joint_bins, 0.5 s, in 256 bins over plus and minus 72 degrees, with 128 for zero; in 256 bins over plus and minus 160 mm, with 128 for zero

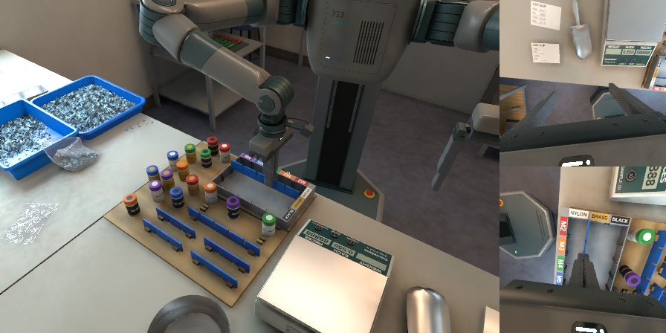R joints 99 30 -110 113 -89 72 6, 535 -112 52, 0 0 -100, 97 -24 0, 2. L joints 106 49 -93 98 -78 97 -130, 608 310 237, 0 0 -100, 0 -100 0, 128. Torso joints 597. Base. Camera 1166 76 689, -69 -27 -67, -36 93 0

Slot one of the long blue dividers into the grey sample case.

126 128 127 127 126 127 128 0 128 128 128 128 128 128 128 255 128 128 128 128
